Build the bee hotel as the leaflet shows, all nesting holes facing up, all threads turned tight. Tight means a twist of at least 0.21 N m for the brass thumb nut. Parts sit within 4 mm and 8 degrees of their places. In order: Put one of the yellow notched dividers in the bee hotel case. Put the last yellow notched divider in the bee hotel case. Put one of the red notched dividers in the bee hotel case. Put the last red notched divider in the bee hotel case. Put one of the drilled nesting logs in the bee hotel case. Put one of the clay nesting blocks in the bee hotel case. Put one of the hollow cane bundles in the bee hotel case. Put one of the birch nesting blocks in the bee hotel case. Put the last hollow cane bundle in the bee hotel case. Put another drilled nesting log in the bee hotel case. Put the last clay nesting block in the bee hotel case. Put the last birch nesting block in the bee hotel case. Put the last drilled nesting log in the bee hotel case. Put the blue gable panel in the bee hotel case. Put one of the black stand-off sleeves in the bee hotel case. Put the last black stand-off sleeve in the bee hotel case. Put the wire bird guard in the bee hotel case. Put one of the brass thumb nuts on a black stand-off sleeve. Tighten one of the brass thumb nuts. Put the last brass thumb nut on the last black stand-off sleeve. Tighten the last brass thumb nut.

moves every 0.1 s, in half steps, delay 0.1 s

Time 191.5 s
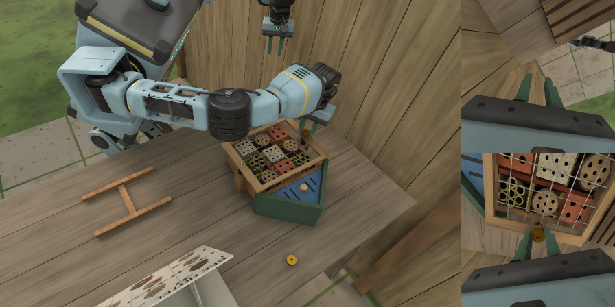C551 R566679417500600499415501553025e502618374 L546666512500600500401500514026e516621582

R501502503500498500510
R501504503500492500508
R502504501500456500500
R500502500500418500500
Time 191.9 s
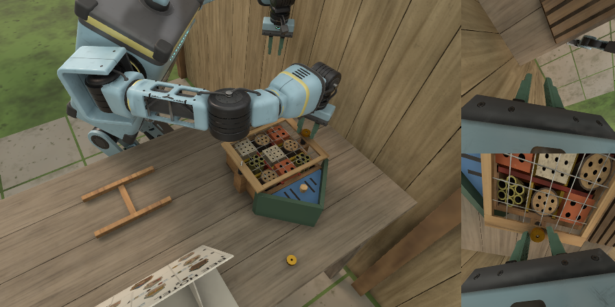C551 R566679418500600499414500551033e502618374 L546666512500600500401500514026e516621582

R500500500500400500500e500502500
R501500498500396500500
R500498500500396500500
R500502500502396501500e502504501
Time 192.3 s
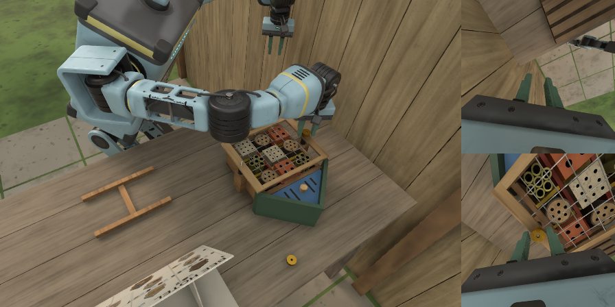C551 R566679418500600499400500495033e502619374 L546666512500600500401500514026e516621582

R500500500502396501500
R500500500500396500500
R500500500500396500500
R500500500500398500500e500500500
